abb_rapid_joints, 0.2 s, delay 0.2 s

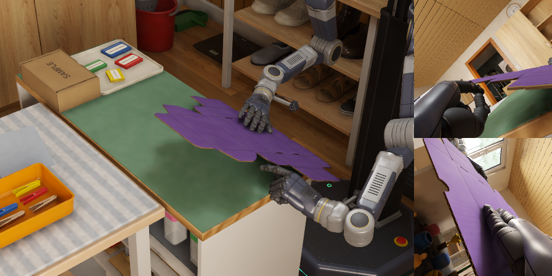R joints -17 -14 4 104 72 -22 -99, 470 -40 791, 74 18 -64, 37 69 63, 30, tips 56 104 74, 27 145 96, 4 154 102, -17 145 98, -40 123 85. L joints 34 60 -34 15 121 -95 -107, 618 247 865, 28 -77 -57, -20 54 -82, 0, tips 33 -78 94, 28 -110 122, 6 -40 64, -10 -37 59, -22 -37 54. Torso joints 509. Base. Camera 1479 1179 1954, -47 -65 -59, -82 57 1
T_ROB_R: MoveAbsJ [-16.9,-14.4,3.9,103.7,72.0,-22.3,-99.2], vmax, fine, tool0;
T_ROB_R: g_MoveTo 29.8;
T_ROB_R: Set_thumb [55.9,104.3,73.6];
T_ROB_R: Set_index [26.6,144.5,95.7];
T_ROB_R: Set_middle [4.0,153.7,101.8];
T_ROB_R: Set_ring [-17.2,144.6,97.5];
T_ROB_R: Set_little [-39.6,122.8,85.3];
T_ROB_L: MoveAbsJ [33.5,60.1,-33.9,14.7,120.7,-95.5,-107.3], vmax, fine, tool0;
T_ROB_L: g_MoveTo 0.0;
T_ROB_L: Set_thumb [32.8,-77.9,94.5];
T_ROB_L: Set_index [28.3,-109.8,121.7];
T_ROB_L: Set_middle [5.7,-39.9,64.4];
T_ROB_L: Set_ring [-10.1,-37.3,58.8];
T_ROB_L: Set_little [-22.1,-37.2,54.4];
Set_torso [508.8];
Set_base [0.0,0.0,0.0];

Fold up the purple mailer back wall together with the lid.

T_ROB_R: MoveAbsJ [-16.3,-14.0,3.3,103.7,67.0,-22.4,-94.7], vmax, fine, tool0;
T_ROB_R: g_MoveTo 30.8;
T_ROB_R: Set_thumb [54.8,101.8,77.7];
T_ROB_R: Set_index [26.6,142.3,98.6];
T_ROB_R: Set_middle [4.1,153.2,101.7];
T_ROB_R: Set_ring [-17.1,144.7,97.4];
T_ROB_L: MoveAbsJ [29.3,57.8,-36.3,19.4,124.0,-88.2,-106.1], vmax, fine, tool0;
T_ROB_L: Set_thumb [32.8,-77.8,94.5];
T_ROB_L: Set_index [28.4,-109.8,121.7];
T_ROB_L: Set_middle [5.7,-39.9,64.3];
T_ROB_L: Set_ring [-10.4,-37.3,59.1];
T_ROB_L: Set_little [-21.8,-36.5,54.7];
Set_base [0.1,0.2,0.0];
